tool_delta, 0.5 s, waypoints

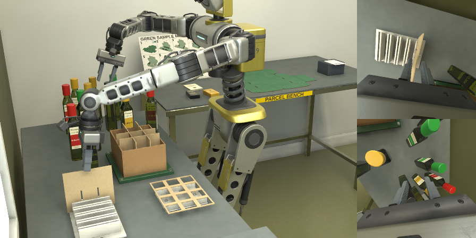R -326 499 1824, -32 94 -12, -88 -34 -32, 42. L -300 606 1227, -16 98 -8, -34 2 94, 22. Base. Camera 1522, -1 35 94, 100 3 0

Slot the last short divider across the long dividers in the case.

R500500500 L494500535501500500500 B500500500
